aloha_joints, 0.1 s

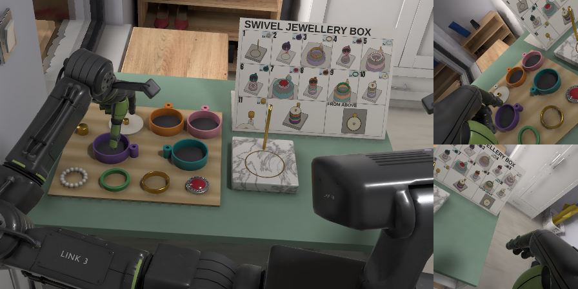R joints 124 45 -77 120 -86 101 -105, 373 -142 324, 1 0 -100, 100 0 1, 96, tips 15 -12 123, 21 106 124, 4 106 125, -13 107 122, -28 104 102. L joints -11 92 39 104 89 -81 15, 412 466 237, 1 0 -100, -100 0 -1, 72, tips 15 12 123, 16 -105 124, 6 -44 74, -10 -40 66, -21 -39 60. Torso joints 321. Base. Camera -426 165 951, 76 10 -65, 18 -98 7
[-0.198, 1.600, 0.681, 1.810, 1.553, -1.405, 0.262, 0.75, 0.015, 0.012, 0.123, 0.016, -0.105, 0.124, 0.006, -0.044, 0.074, -0.010, -0.040, 0.066, -0.021, -0.039, 0.060, 2.166, 0.786, -1.342, 2.089, -1.507, 1.756, -1.837, 1.00, 0.015, -0.012, 0.123, 0.021, 0.106, 0.124, 0.004, 0.106, 0.125, -0.013, 0.107, 0.122, -0.028, 0.104, 0.102, 0.321, 0.000, 0.000, 0.000]

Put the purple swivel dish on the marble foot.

[-0.195, 1.598, 0.682, 1.815, 1.551, -1.413, 0.264, 0.75, 0.015, 0.012, 0.123, 0.016, -0.106, 0.124, 0.007, -0.043, 0.075, -0.010, -0.040, 0.066, -0.021, -0.039, 0.059, 2.166, 0.789, -1.340, 2.093, -1.503, 1.757, -1.835, 1.00, 0.015, -0.012, 0.123, 0.021, 0.106, 0.124, 0.004, 0.106, 0.125, -0.013, 0.107, 0.122, -0.028, 0.104, 0.102, 0.321, 0.038, 0.002, -0.073]
